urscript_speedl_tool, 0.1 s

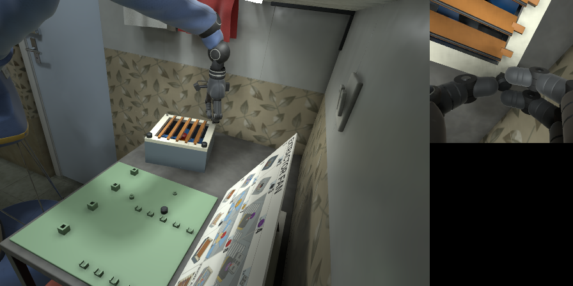R 40 398 884, 4 99 10, -20 -9 98, 4, tips 0 -15 159, 15 13 160, -15 10 160. Base. Camera 521, 6 50 86, 99 -11 0

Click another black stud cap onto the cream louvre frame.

speedl(in_tool([-0.001, -0.010, 0.027, 0.00, 0.00, 0.00]), a=5)
rq_move(255)
set_thumb([0.000, 0.011, -0.009])
set_index([0.000, 0.000, 0.000])
set_middle([0.000, -0.012, -0.008])
set_base([0.000, 0.000, 0.00])
